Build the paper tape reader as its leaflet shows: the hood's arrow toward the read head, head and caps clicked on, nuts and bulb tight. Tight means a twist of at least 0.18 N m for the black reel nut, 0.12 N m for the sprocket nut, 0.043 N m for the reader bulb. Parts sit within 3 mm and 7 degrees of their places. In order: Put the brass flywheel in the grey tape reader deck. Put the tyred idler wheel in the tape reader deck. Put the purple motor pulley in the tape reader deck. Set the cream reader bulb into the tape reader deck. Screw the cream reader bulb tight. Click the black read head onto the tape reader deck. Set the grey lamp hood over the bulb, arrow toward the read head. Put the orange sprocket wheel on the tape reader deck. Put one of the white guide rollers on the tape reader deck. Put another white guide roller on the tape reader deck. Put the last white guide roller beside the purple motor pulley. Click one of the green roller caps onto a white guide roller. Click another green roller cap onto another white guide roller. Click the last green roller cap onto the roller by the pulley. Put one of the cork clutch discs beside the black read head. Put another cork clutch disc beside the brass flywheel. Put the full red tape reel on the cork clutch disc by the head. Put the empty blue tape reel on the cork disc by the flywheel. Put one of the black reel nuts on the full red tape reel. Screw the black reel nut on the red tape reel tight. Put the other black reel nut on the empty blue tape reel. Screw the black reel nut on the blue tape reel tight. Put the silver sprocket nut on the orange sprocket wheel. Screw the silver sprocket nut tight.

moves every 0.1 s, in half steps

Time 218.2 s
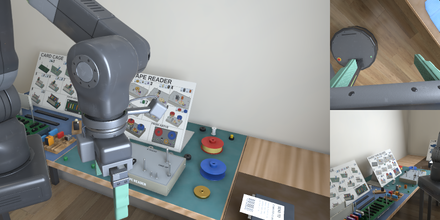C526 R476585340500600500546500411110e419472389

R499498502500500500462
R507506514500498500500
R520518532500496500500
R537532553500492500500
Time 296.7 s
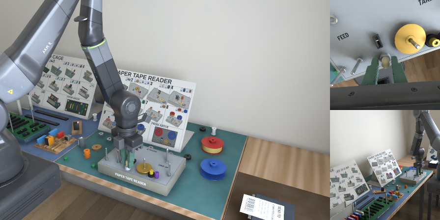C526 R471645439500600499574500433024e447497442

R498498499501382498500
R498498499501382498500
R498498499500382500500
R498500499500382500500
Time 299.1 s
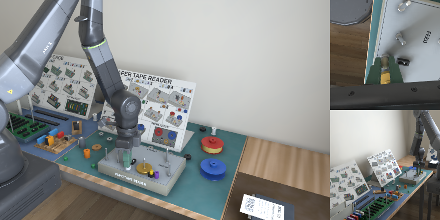C526 R471645439499600500515500599014e447497441

R498498499500616500500
R498498499500616500500
R498498499498618499500
R498498499498618499500
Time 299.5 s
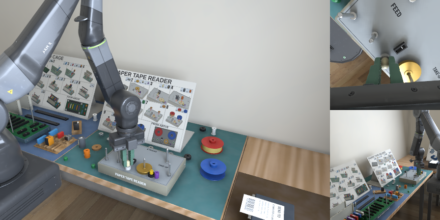C526 R471645440500600500590500543014e447497442

R496498499500618500500
R496498499500618500500
R497500497500618500504
R496500499500618500500
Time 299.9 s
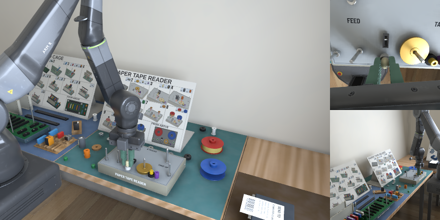C526 R471645439500600500591500460015e447497442

R496500499500618500500
R496500499499618502500
R496500499500618500500
R496500499500618500500
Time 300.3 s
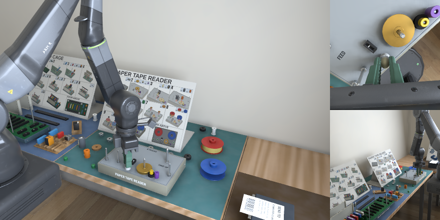C526 R471645439500600500528500404015e447497442

R498500499500618500500
R498500499500620500500
R498500499500620500500
R498500499500618500500
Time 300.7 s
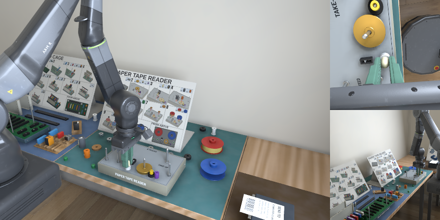C526 R471645440500600500445500416015e447497442

R498498499500618500500
R499498497500610500510
R499498497500570500509
hold
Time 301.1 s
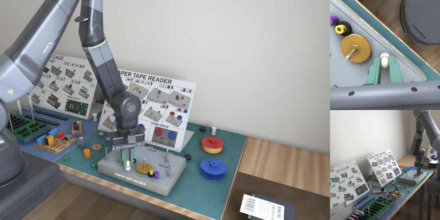C526 R471645440499600500406500465018e447497441

R496500499498504499500
R496500499498494499500
R498498499500456500500
R500498500502416501500
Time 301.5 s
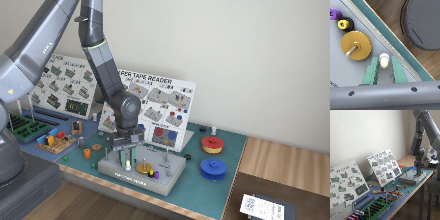C526 R471645439499600500416499446024e447497442

R498498499500398500500
R498498499500394500500
R498498499500394500500
R498498499500394500500
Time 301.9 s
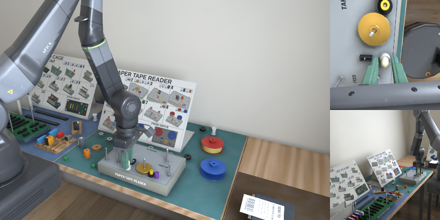C526 R471645439500600499478499402024e447497442

R498500499500394500500
R498500499502394501500
R498498499502394501500
R498498499500394500500
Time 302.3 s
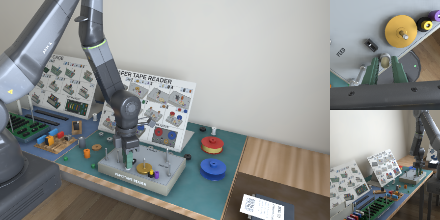C526 R471645439500600500554500416024e447497442

R498498499500394500500
R498500499500394500500
R498498499501394498500
R498498499500400500494
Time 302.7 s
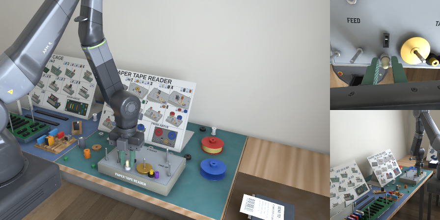C526 R471645439500600500598500478024e447497442

R498498499500426500500
R498500499500456500500
R498500499500480500500
hold
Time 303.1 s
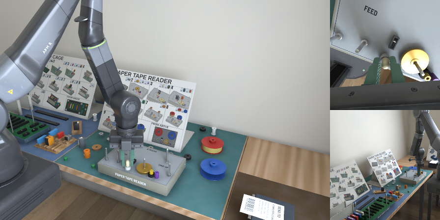C526 R471645440500600500600500508018e447497442

R498498499500500500494
hold
R496498499500500500495
hold
R496498499500500500495
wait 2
R496498499500538500500
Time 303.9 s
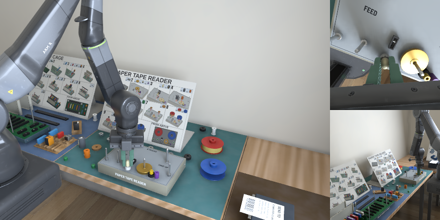C526 R471645440500600500600500508014e447497442

R496498499500576500500
R496498499500590500500
R497498497500588500500
R496498499500580500500
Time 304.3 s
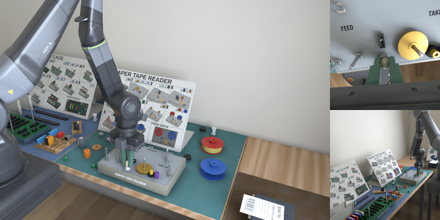C526 R471645439500600500584500445015e447497442

R496498499500568500504
R496498499500562500500
R496500499500560500500
R498500499500560500500
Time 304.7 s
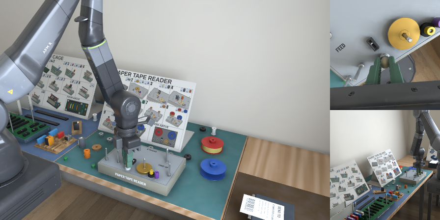C526 R471645439500600500551500414015e447497442

R498500499500558500500
R498500499500558500500
R498500499500560500500
R498500499500560500500
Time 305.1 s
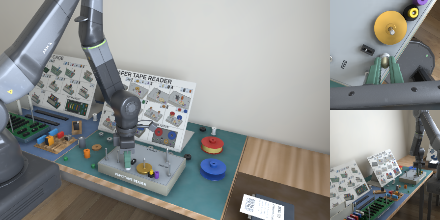C526 R471645439499600500509500400015e447497442

R498500499500560500500
R500500500501558498500
R498500499501554498500
R498500499500536500500
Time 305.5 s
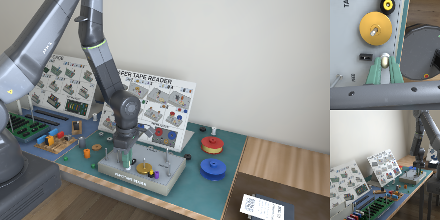C526 R471645440500600500470500405014e447497442

hold
hold
R498500499500500500510
hold
hold
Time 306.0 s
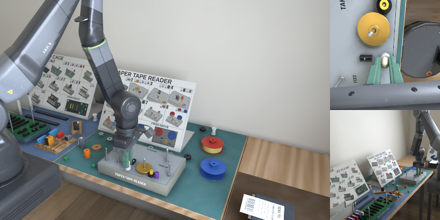C526 R471645440499600500467500405014e447497442

hold
hold
hold
R498494499
R496472500
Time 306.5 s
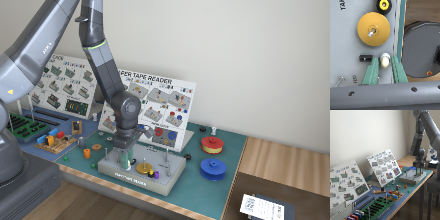C526 R471645440499600500467500405024e447497442

R490448509500498500500
R471432529501490498500
R451430553500476500516
R436444569500448500500
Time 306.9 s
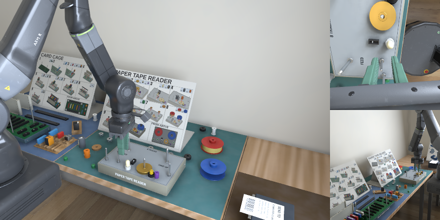C526 R465632446500600500476500403024e434487439

R432462574500424500500
R436478569500414500500
R442486565500412500500
R446492560500412500500
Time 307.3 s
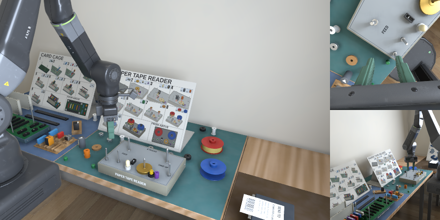C526 R452626461501600500535499406040e420483444

R449494557499412502500
R452496554501412503500
R453498552502412501500
R452500550502412501500
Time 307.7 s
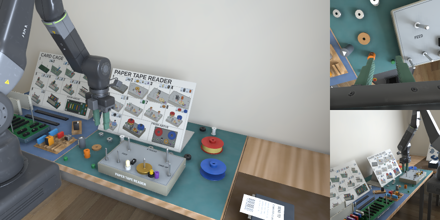C526 R441626473500600500585500447040e412483449

R455500549500412500500
R457500549500412500500
R455500549500410500500
R455498549502410501500
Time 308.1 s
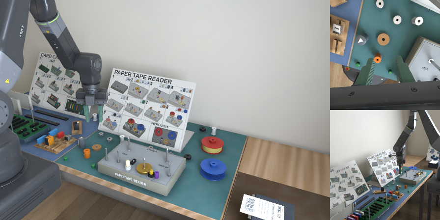C526 R433626483501600500600499502040e405484453

R455498549501412503500
R456498551500412500500
R453502552500412500500
R451504553500412500500
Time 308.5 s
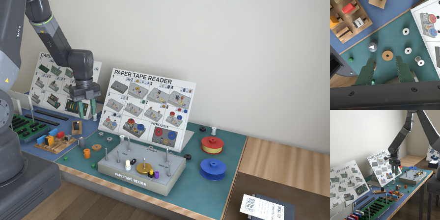C526 R423626494501600500577500564040e398486458

R450504555502412501500
R446508558501412503500
R445516562499412502500
R442530565500414500500
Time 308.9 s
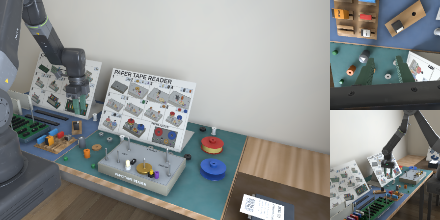C526 R411628509500600499514501599040e391491465

R442546563502422501500
R458560546502446501500
R477566525502474501500
R490554509502492501500
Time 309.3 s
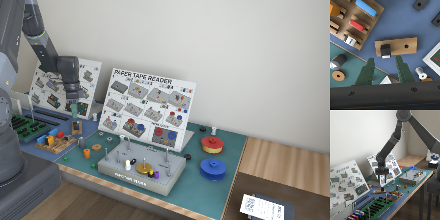C526 R402639519500600499474501597040e386502476

R498538499
R501518496
hold
hold
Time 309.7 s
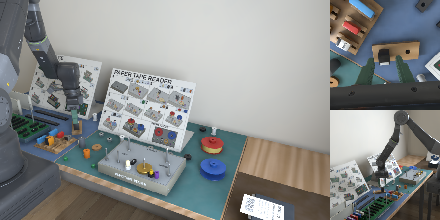C526 R401646520500600500473500596040e385505479

hold
hold
R503498497
hold
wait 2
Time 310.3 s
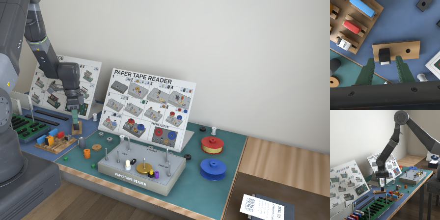C526 R401646519500600500473500596040e386505479

R501516496
R501532496
R501536498
R500526500500500500460
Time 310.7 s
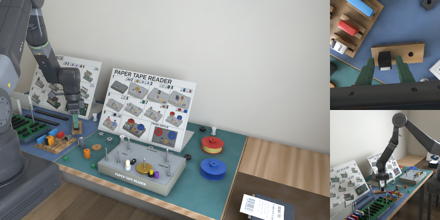C526 R402652519500600500473500596040e386509482

R499516497
hold
R501500498
hold
hold
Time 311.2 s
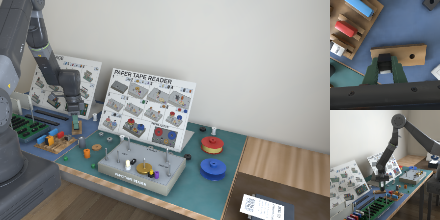C526 R401653519500600500473500596023e386511483

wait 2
R504474495
R508448490
R526430472500504500500
R547428452500514500500
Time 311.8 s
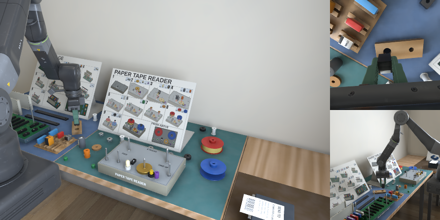C526 R404644517500600500474500596023e387504477

R567440434500534500500
R578458424500554500500
R582474419500570500500
R585484418500580500500
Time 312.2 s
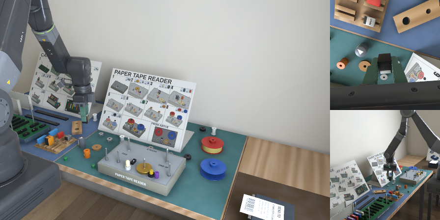C526 R420635502499600501510499599023e398493466

R581490421498584499500
R577494425498584499500
R573498426498584499500
R572498428498586499500
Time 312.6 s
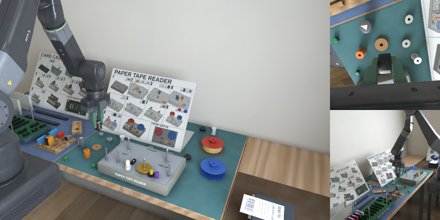C526 R435634487499600500561500579023e410490460

R574498428501586498500
R575500426501586498500
R575500425498586499500
R579502422498584499500
